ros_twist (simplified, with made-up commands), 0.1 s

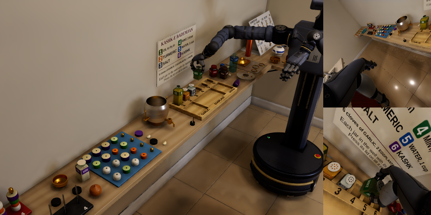R 468 -586 184, -17 0 -99, 0 -100 0, 44, tips 14 17 124, 24 76 125, 7 76 125, -10 43 56, -22 42 50. L 546 15 367, 0 0 -100, -93 37 0, 96, tips 15 12 123, 21 -106 124, 4 -106 125, -13 -107 122, -28 -104 102. Base. Camera 2274 449 1192, -68 -50 -53, -60 80 1

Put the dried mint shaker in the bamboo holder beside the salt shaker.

right_twist: {linear: {x: -0.022, y: -0.010, z: -0.181}, angular: {x: 0.00, y: 0.00, z: 0.00}}
right_gripper: {position: 0.029}
right_thumb: {thumb_x: 0.000, thumb_y: 0.000, thumb_z: 0.000}
right_index: {index_x: 0.000, index_y: 0.000, index_z: 0.000}
right_middle: {middle_x: 0.000, middle_y: 0.000, middle_z: 0.000}
right_ring: {ring_x: 0.000, ring_y: 0.000, ring_z: 0.000}
right_little: {little_x: 0.000, little_y: 0.000, little_z: 0.000}
left_twist: {linear: {x: 0.000, y: 0.000, z: 0.000}, angular: {x: 0.00, y: 0.00, z: 0.00}}
left_gripper: {position: 0.096}
left_thumb: {thumb_x: 0.000, thumb_y: 0.000, thumb_z: 0.000}
left_index: {index_x: 0.000, index_y: 0.000, index_z: 0.000}
left_middle: {middle_x: 0.000, middle_y: 0.000, middle_z: 0.000}
left_ring: {ring_x: 0.000, ring_y: 0.000, ring_z: 0.000}
left_little: {little_x: 0.000, little_y: 0.000, little_z: 0.000}
cmd_vel: {linear: {x: 0.000, y: 0.000}, angular: {z: 0.00}}
